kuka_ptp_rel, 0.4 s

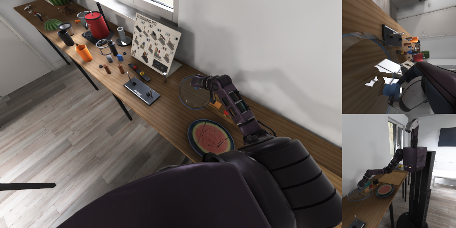R joints 6 39 -1 103 44 -54 -57, 517 -320 161, 49 -38 -78, 61 79 0, 15, tips 13 20 105, 13 57 105, 5 38 53, -9 35 47, -18 34 43. Torso joints 849. Base. Head -19 61. Camera 112 -25 692, 46 -16 -88, -33 -95 0

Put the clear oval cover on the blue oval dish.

PTP_REL {A1 -26.41, A2 10.87, A3 12.66, A4 11.33, A5 26.56, A6 7.93, A7 -22.51}
GRIP(0.3)
